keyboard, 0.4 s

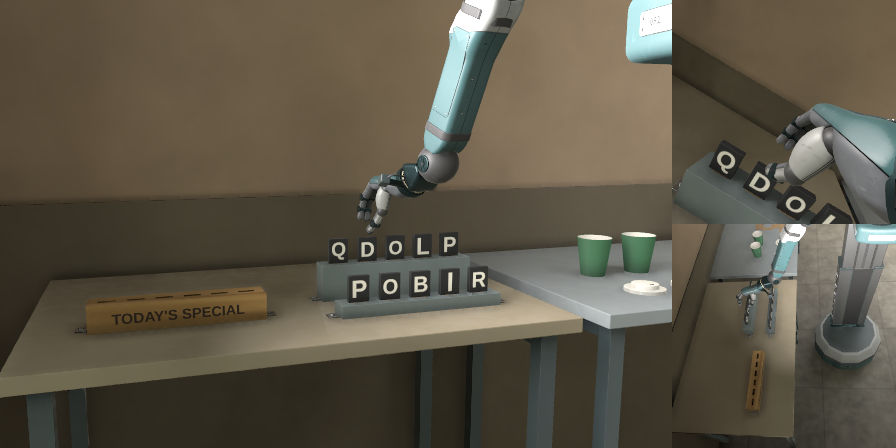R 66 191 1352, -38 87 31, -27 -42 86, 34, tips 15 22 124, 21 71 125, 4 71 125. Base. Camera 1153, 0 14 99, 100 0 0

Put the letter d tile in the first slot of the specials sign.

> a1 f10 x7 thumb 0 5 0 index 0 -6 0 middle 0 -5 0
